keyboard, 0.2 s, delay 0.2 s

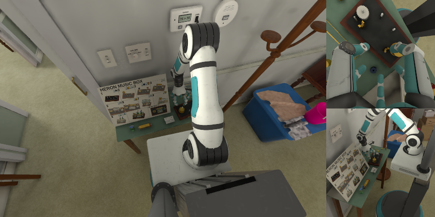R 139 835 522, 19 95 -26, -96 12 -27, 85, tips 0 -54 147, 46 -15 147, 28 39 147, -29 40 147, -46 -15 147. Camera 915, 0 88 47, 100 0 0

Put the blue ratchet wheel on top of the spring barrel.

> a10 f1 w9 i4 q3 j3 x34 thumb 0 7 0 index -7 2 0 middle -4 -6 0 ring 4 -6 0 little 7 2 0
